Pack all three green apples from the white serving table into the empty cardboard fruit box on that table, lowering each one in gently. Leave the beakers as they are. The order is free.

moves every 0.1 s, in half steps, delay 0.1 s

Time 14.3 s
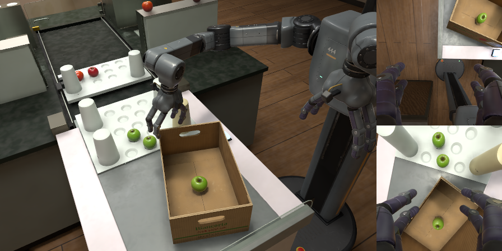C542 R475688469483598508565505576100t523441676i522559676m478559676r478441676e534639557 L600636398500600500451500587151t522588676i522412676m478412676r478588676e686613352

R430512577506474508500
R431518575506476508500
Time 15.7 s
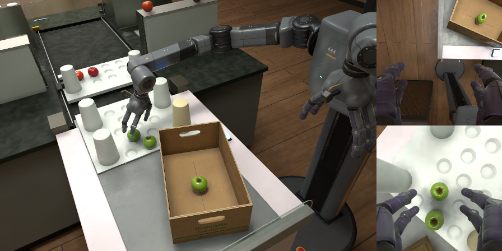C542 R436718505471595508535503594100t523441676i522559676m478559676r478441676e537645566 L600636398500600500451500587151t522588676i522412676m478412676r478588676e686613352

hold
hold
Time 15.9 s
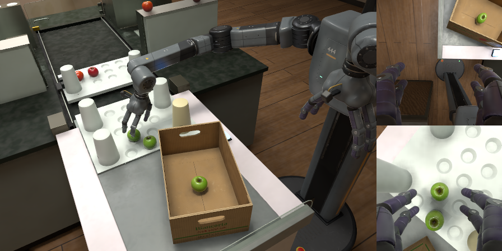C542 R436718505471595508535503594100t523441676i522559676m478559676r478441676e537645566 L600636398500600500451500587151t522588676i522412676m478412676r478588676e686613352

R496516501t500504500i500497500m500497500r500504500
R491532503t500512500i500488500m500489500r500512500
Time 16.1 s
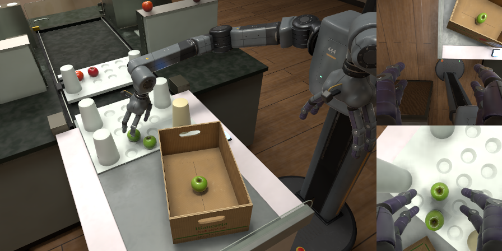C542 R436718505471595508535503594100t523441676i522559676m478559676r478441676e537645566 L600636398500600500451500587151t522588676i522412676m478412676r478588676e686613352

R486548506499500502500i500488500m500489500r500512500
R482554505t500508500i500488500m500489500r500512500
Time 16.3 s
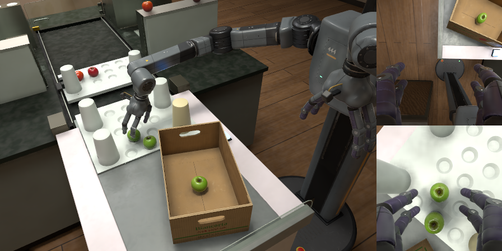C542 R435720505471595508535503594095t523443676i522558676m478558676r478443676e537646565 L600636398500600500451500587151t522588676i522412676m478412676r478588676e686613352

R484552505t500509500i500488500m500488500r500512500
R487542502t500511500i500488500m500488500r500512500
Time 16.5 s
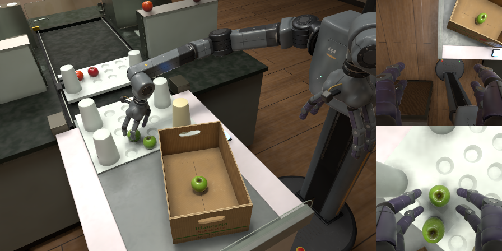C542 R433726506470595508535503594078t523452676i522549676m478549676r478452676e537648563 L600636398500600500451500587151t522588676i522412676m478412676r478588676e686613352

R491528503t500512500i500488500m500488500r500512500
R496518501t500512500i500488500m500487500r500511500
